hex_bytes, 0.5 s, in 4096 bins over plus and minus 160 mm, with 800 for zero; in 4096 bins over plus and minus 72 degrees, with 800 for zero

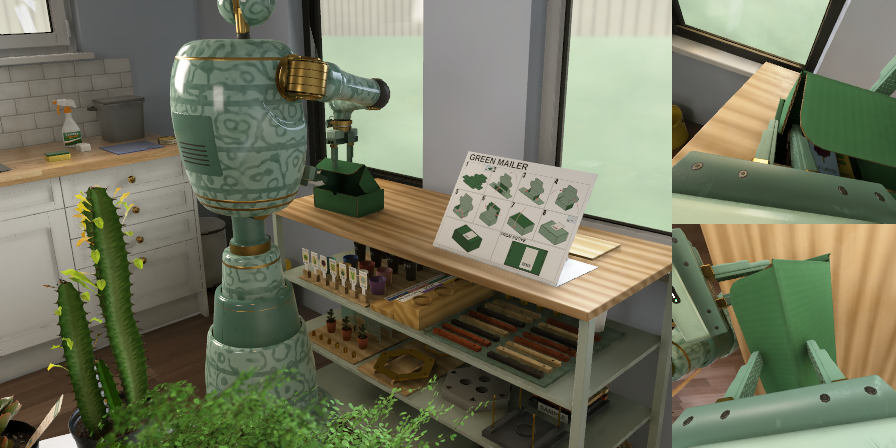R 3 506 2241, -3 100 -4, 70 5 71, 62. L -74 571 2303, 63 41 66, 74 -3 -68, 18. Base. Camera 677, -1 31 95, 100 4 0

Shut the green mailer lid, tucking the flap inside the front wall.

8018057FE80D8018007028297545EA74F7A4875D5B800800800
